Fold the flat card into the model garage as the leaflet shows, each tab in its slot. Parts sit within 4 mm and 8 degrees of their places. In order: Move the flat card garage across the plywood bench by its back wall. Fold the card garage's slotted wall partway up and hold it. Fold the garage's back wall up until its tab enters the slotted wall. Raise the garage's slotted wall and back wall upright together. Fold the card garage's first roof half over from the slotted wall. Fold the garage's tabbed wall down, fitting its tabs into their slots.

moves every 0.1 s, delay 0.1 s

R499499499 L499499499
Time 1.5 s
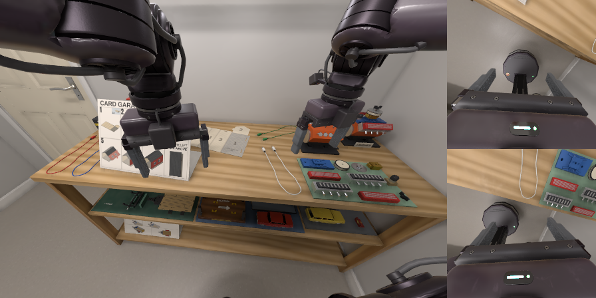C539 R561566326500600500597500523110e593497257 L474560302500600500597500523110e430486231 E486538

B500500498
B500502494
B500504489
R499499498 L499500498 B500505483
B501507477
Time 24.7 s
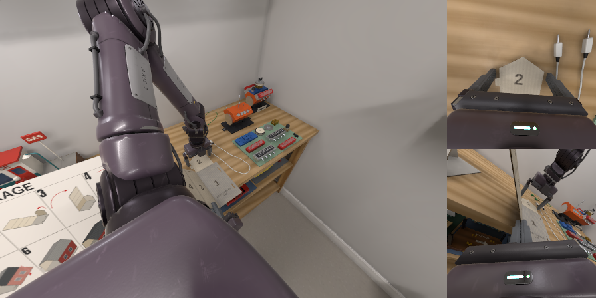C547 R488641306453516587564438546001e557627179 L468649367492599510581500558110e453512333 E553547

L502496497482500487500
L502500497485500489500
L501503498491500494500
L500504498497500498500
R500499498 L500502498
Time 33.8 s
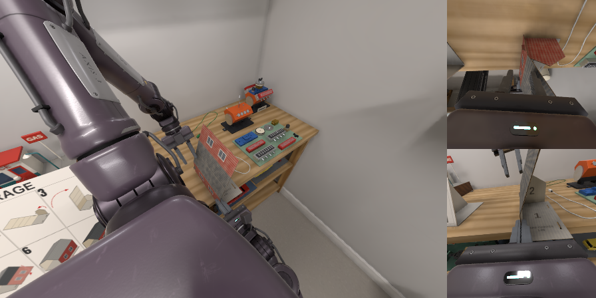C547 R493639310443519580582501558001e557628182 L468622343540585465581486557036e436500313 E553547

R499502499 L509514495
L505511494
L502506495
hold
hold
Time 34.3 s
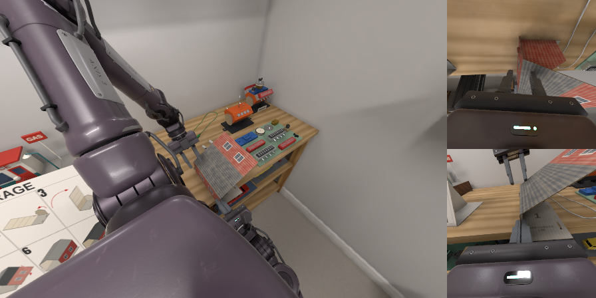C547 R493639310443520580582501558001e557628182 L471627342540585465580485558036e435503316 E553547

hold
R499502499500499499511
hold
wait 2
R500498499501500500500
R500498499
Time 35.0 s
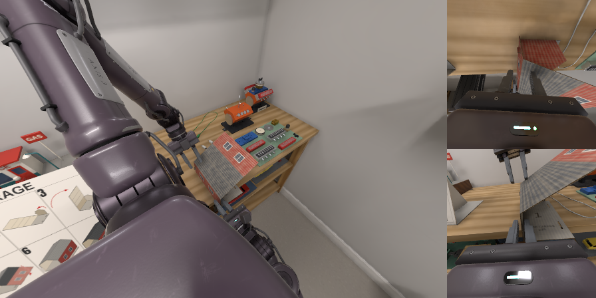C547 R493640310443520580581501558012e557628182 L471627342540585465580485558036e435503316 E553547

R506499492503500496518
R517498480508499489500
R524494480514500479500
R526487494519503471500
R524482508522505466500
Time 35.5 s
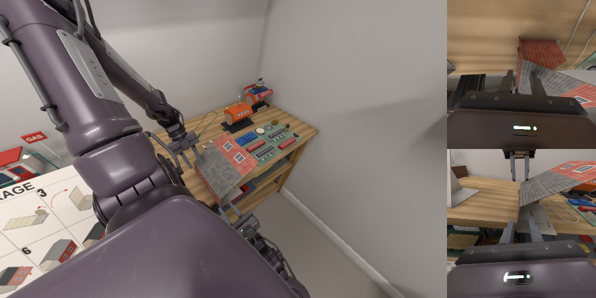C547 R502637304450520584577465554030e564625175 L471627342540585465581485557036e435503316 E553547

R524479515523506464500
R524477516523506463500
R524476515523506463500
R524475516523506463500
R523475516523506463500
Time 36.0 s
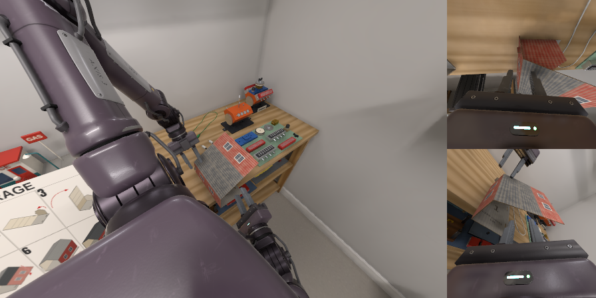C547 R516625313471508596533407517030e569623178 L471627342540584465581485557036e435503316 E553547

R523475515523506463500e514494516
R522475514523506463500
R515478515521505467500
R504484517516503475500
R495491519512502483492
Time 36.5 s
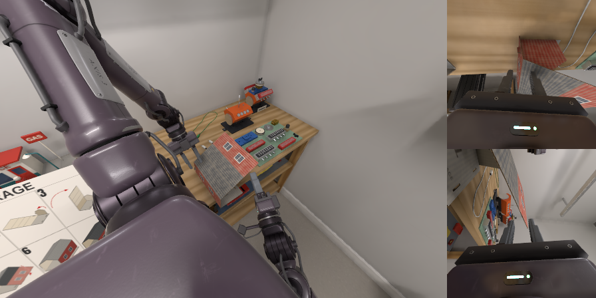C547 R525613323478485596471407479030e574620188 L471627341540584465581485557036e435503316 E553547

R487496520508501488500
R487498516505500492500
hold
R499499500501500500492
R500499498
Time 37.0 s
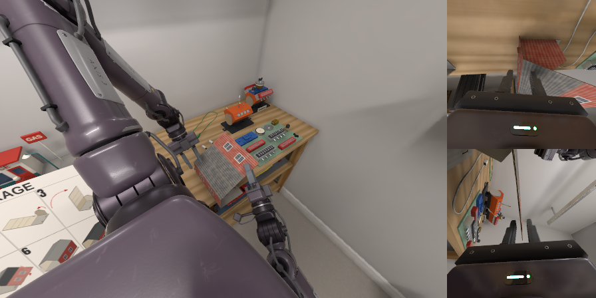C547 R521612330477479595459413471014e572621196 L471627341540584465581485557036e435503316 E553547

R500500499500500500494
R500500499
R500499499500500500497
hold
hold
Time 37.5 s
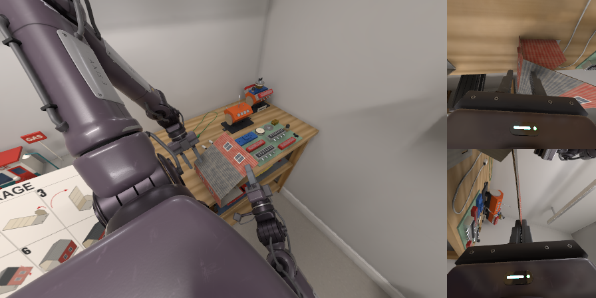C547 R521612330477479595459413471001e572621196 L471627341540584465581485557036e435503316 E553547

R502505500495500507500 L498501499
R504511501490500514497 L498502499
R504516502486500519500
R504521502484500523500
R503523501483500524500
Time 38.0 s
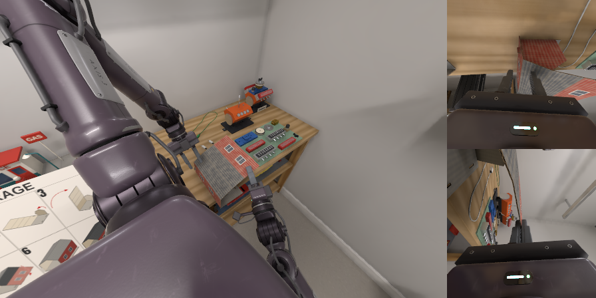C547 R523619331481492598486402490001e568623194 L471627341541584465581485557036e435503316 E553547

R501524500483500524500
R499524498483500524500
R497523496482500524500
R495520495482500524500
R494517495483500524500
